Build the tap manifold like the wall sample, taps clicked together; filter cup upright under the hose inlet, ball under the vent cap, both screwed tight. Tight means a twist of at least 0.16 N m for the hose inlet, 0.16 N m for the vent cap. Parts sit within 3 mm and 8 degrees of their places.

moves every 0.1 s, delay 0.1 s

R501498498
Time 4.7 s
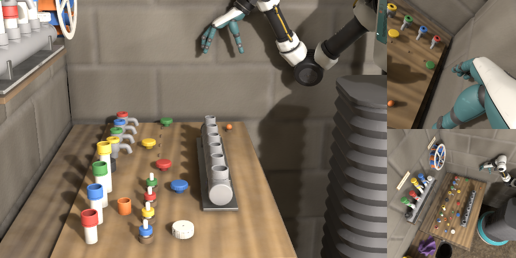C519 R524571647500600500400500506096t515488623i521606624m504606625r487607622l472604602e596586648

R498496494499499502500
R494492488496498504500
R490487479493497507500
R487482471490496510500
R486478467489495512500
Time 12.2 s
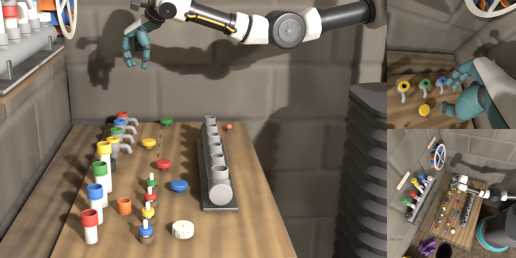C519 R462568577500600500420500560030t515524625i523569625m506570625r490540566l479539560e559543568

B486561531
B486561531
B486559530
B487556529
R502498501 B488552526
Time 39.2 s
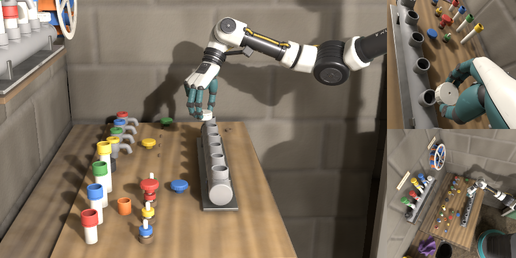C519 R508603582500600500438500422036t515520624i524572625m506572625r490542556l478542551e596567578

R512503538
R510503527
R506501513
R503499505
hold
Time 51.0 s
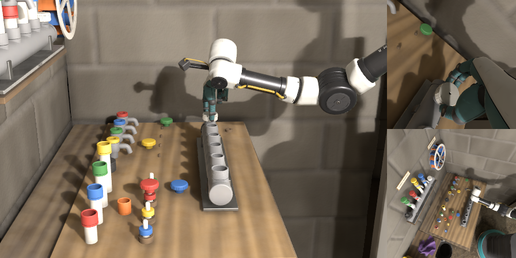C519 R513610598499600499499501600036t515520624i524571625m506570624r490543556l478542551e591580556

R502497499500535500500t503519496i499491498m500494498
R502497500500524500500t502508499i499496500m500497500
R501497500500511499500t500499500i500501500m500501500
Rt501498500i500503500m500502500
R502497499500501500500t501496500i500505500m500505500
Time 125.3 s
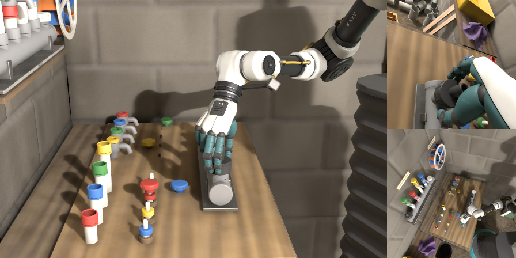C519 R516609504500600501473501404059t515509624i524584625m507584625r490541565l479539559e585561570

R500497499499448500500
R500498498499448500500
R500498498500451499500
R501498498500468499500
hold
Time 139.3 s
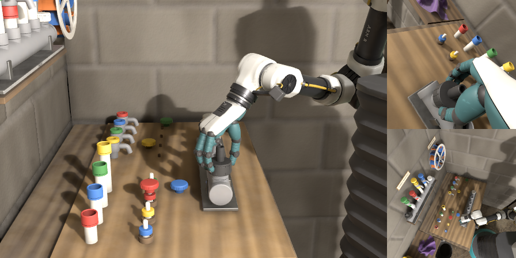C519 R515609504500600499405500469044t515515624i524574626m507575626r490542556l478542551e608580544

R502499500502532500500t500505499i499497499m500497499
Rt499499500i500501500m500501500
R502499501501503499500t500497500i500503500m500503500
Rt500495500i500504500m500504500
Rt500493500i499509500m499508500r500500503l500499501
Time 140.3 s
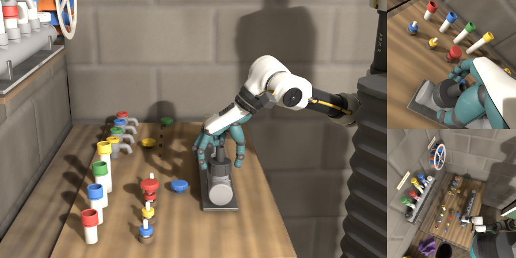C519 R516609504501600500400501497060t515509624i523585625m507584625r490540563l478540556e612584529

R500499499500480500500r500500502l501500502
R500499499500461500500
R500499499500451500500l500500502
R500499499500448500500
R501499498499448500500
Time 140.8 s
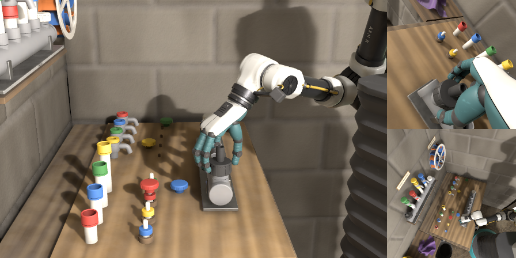C519 R515609504500600501421501439059t515509624i524584625m507584625r490540566l478540559e602573558

R501498498499448500500l501499501
R500498497499449500500
R500498498500449499500
R500498498500449499500
R500497498499448500500
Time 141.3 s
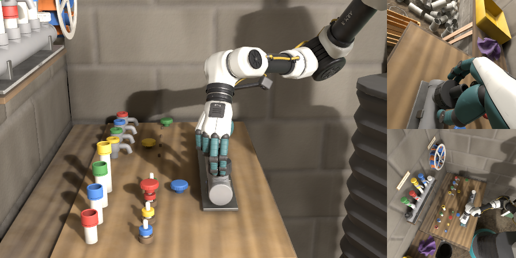C519 R516609504500600502490502401059t515509624i524584625m507584625r490540566l479539560e585562569

R500498498499448500500
R501498499499451499500
R501498498500468499500
R501498499500486499500
R501498500
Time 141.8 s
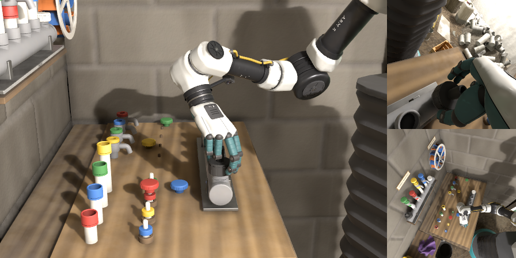C519 R516609503500600500559500420059t515509624i524584625m507584625r490540566l479539560e571570550

Rt500505500i500494500m500495500
hold
Rt500505500m500495500
Rt500499500i500495500m500495500
Rt500499500m500495500
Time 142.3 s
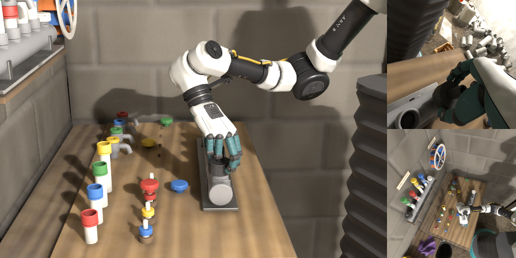C519 R516609504500600500560500420050t515513624i524578625m507579625r490540566l479539560e571570550

Ri500496500m500495500
Ri500501500m500499500
Rt500508500i500498500m500498500r500500499l500500499
Rt501516498i499494499m499494498r500500497l500500497
Rt501522497i499491499m499491498l501500497
Rt501520497i499491499r500500497
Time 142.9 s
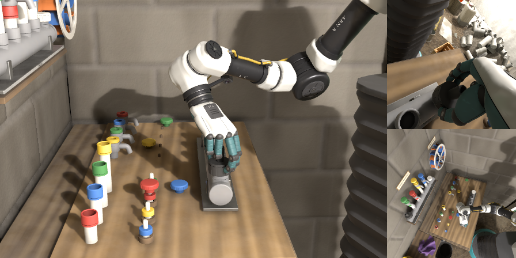C519 R516609504500600500560500420045t515515624i523575625m506575625r490540564l479539557e571570550

Rt501521496i499489498m500489497r500500497l501501497
hold
Rm500489497r500500497l500500498
Rr500500497l500500498
R501499499500504500500
R500499499501521501500
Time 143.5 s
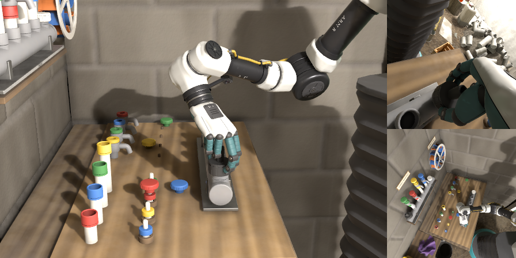C519 R516609504500600500560500420044t515515624i524574625m506574625r490540559l479540553e571570550

R500499499501539501500r500501498l500501498
R500499500500549500500
R500499500500551500500
R500499500500551501500t503521496r499501499l500501499
R500499500500551501500
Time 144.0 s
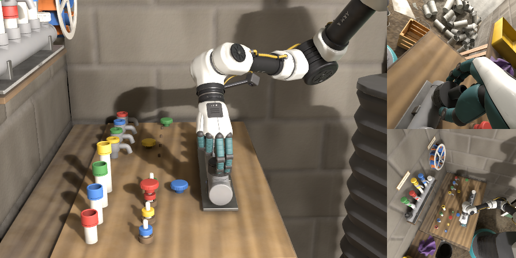C519 R516609503501600501492501400044t514515624i524574625m506575625r490540557l479541551e584562569

R500499500500551501500
R500499500500552500500t503520497i499488498r500502499
R500499500501552500500
R501499500501552500500
R501499500501552500500
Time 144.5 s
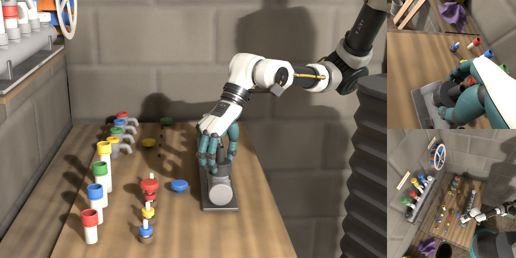C519 R515609503500600499417500445044t515516624i524575625m506575625r490543556l478541551e605577552

R501499501501548500500t501515498i499491499m500491498
R502499500502532500500t500505499i499497499m500497499
R502499500t500499500i500501500m500501500
R502499501501503499500t500496500i500503500m500502500
Rt501495500i500504500m500504500
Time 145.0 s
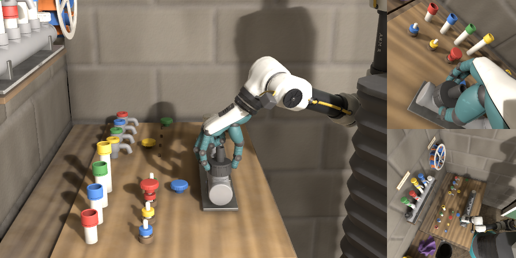C519 R515609504500600500400500497047t515515624i524577625m506578626r490543556l478541551e612584529

Rt500494500i500507500m500507500r500498504l500500503
R500499498t500497500i499507500r500499503l500499503
Ri499504500m500503500r500498507l501498506
Ri499500500r500499504l500499503
Ri500499500
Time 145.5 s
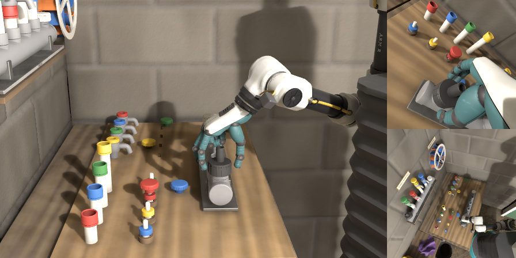C519 R515609504500600500400500497060t515509624i523585625m506584626r490541561l478540555e612584529

R500499499500497500500r500500502l500500502
R500499499500480500500r500500502
R500499499500461500500r500500502
R500499500500451500500r500500502l501500502
R501499499500448500500r500500502
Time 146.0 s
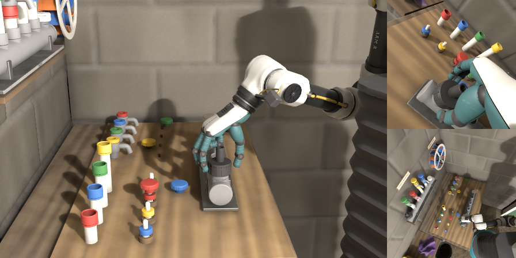C519 R515609504500600500404501471060t515509624i524584625m506584626r490540564l478540558e609581542

R501499498500448500500
R501498497499448500500
R500497498499449500500
R500498498500449499500
R500498498500449499500
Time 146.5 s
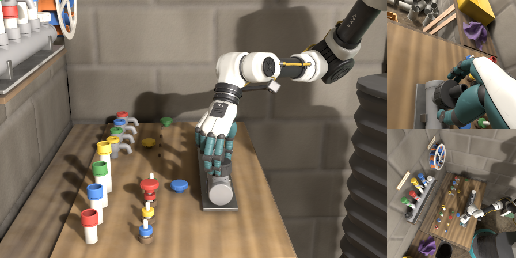C519 R516610504500600501473501404060t515509624i524584625m506584626r490540566l479540559e585562569

R500498498499448499500
R500498499499448500500
R501498499499451500500
R501498498500468499500
hold
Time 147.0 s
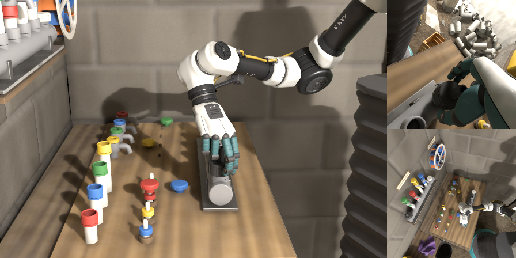C519 R516610504499600500550501413060t515509624i524584625m506584626r490540566l479540559e573569554

hold
R501498500500500500500t500505500i500495500m500495500
R501498500
Rt500505500i500495500m500495500
Rt500504500i500495500m500494500
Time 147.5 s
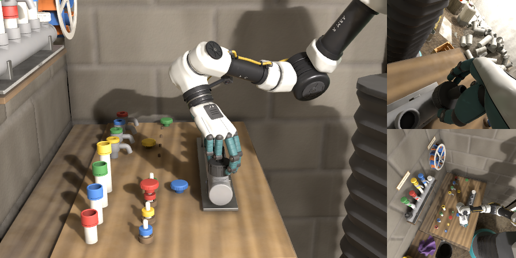C519 R516609504500600500560500420052t515513624i524580626m506580626r490540566l479540559e571570550

Rt500499500i500495500
Ri500495500m500494500
Ri500495500m500500499
Rt500508500i500497500m500497499r500500499
Rt501517498i499495499m500494498r500500497l500500498
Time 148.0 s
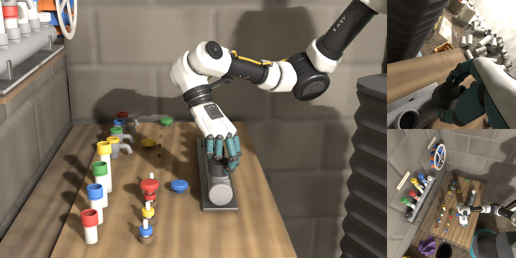C519 R516609503500600500559500420047t515512624i524574626m506576625r490540566l479540559e571570550

Rt501523496i499492498m500490497
Ri499491498r500500497l501500497
Rt502521496i499489498m500488497r500500497
Rr500500497l501501498
Rr500500497l500500498
hold
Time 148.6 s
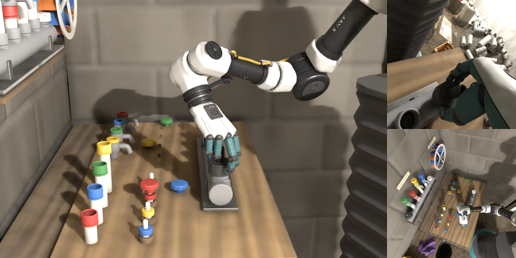C519 R516609504500600500559500420044t515515624i524574625m507575625r490540561l479540555e571570550

R501499499500503500500r500501497l500500498
R501499499500520500500
R501499499500539500500
R501499500500549500500t501522496m499490498r499501498l500501498
R501499500500551500500
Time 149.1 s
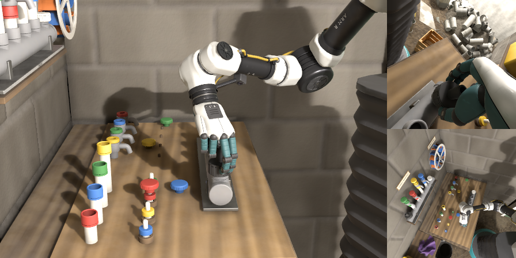C519 R516609503500600501519500402044t514515624i524574625m506575625r490541558l479540553e578565562

R500499500500552501500
R500500500500552501500t504521496m500488497r500502499l500501499
R500500500500551500500
R500499500500552500500
R501499500501551500500
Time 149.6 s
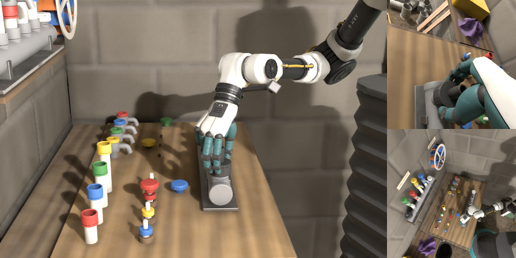C519 R515609503501600499435500424044t515516624i524575626m506575626r490543556l478542551e597568565

R501499500501552500500
R501499500501553500500
R502499500501549500500t501515498i499491499m500491498
R502499500501532500500t500505500i500497500m500497500
Rt500499500i500501500m500501500
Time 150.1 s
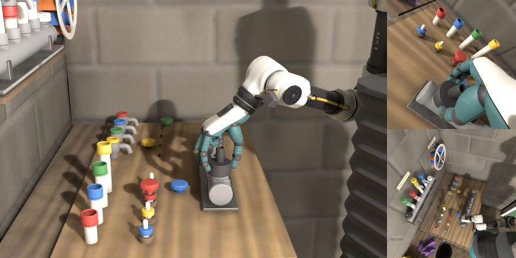C519 R515609503500600499400499495045t515516624i524576626m506577626r490543556l478542551e612584530

R501499500501503499500t501497500i500503500m500502500
Rt501495500i500505500m500504500
R501499499t500493500i499508499m500508499r500498504l501498502
Rt499496500i499506499m500506499r500499503l500499502
Ri499502500m500503500r500498507l501498506
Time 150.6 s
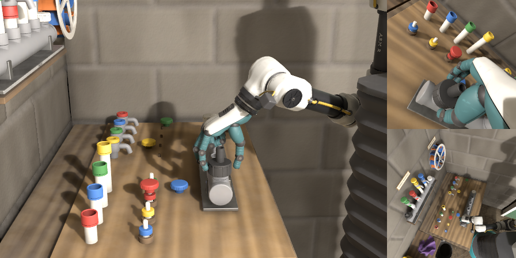C519 R515610504500600500400500498058t516510624i524583625m506583626r490542558l478541552e612584529

R500499499r500500504l500499503
Ri500499500m500499500r500500504l501498503
R500499499500496500500r500500502l501499503
R500499499500480500500r500500502
R500499499501461500500r500500502
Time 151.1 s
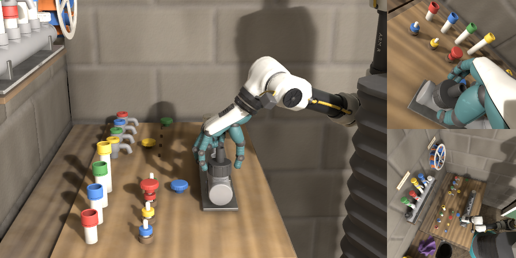C519 R515610504500600500401500487059t515509624i524584625m506584625r490541564l479538558e611583534

R500499500500451500500r500499501
R500499499500449500500r500499501l500501501
R501499498499449500500r500499501
R501498497499448500500
R500497498499449500500
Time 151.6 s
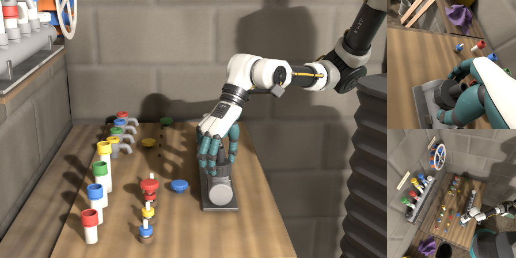C519 R516610504500600501448501415059t515509624i524584625m506584625r490540566l479539560e593565568

R500498498500449500500
R500498498500448499500
R500498498499449499500
R500498499499448499500
R500498499500452500500
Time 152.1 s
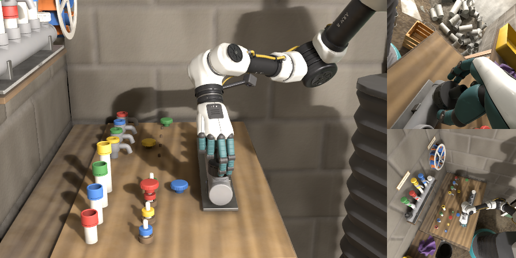C519 R516610504500600500535501406059t515509624i524584625m506584625r490540566l479539560e576567559

R501497498500468500500
R501498498500487499500
hold
Rt500505500i500495500m500495500
hold
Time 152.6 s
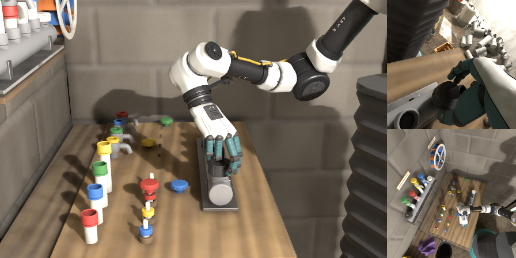C519 R516610503500600500560500420058t515510624i524583625m506583625r490540566l479539560e571570549

Rt500505500i500495500m500495500
Rt500504500i500495500m500495500
Rt500499500i500495500m500495500
Ri500495500m500495500
Ri500495500m500499500
Rt500506500i500499500m500498499
